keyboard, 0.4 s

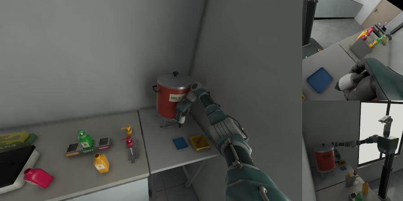R 213 519 514, 0 100 0, -89 0 -45, 37, tips 15 22 125, 24 75 126, 6 73 126, -10 40 66, -22 39 60. Base. Camera 723, 0 59 81, 100 0 0

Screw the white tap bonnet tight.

> f1 s2 e38 x19 thumb 1 18 -5 index -1 -11 -3 middle -1 -10 -4 ring 0 0 -4 little 1 0 -3
